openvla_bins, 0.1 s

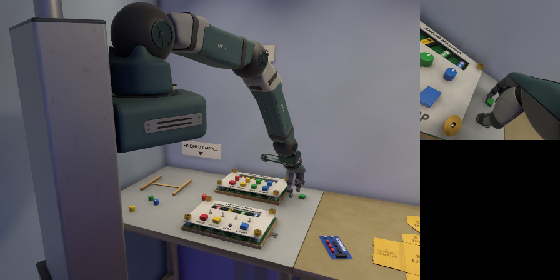R 314 190 1263, 2 97 26, 65 -21 73, 26, tips 15 18 124, 15 76 126, 6 44 74. Base. Camera 550, -1 -97 -26

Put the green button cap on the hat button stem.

134 126 128 127 126 125 70 128 128 128 128 128 128 128 128 128 128 128 128
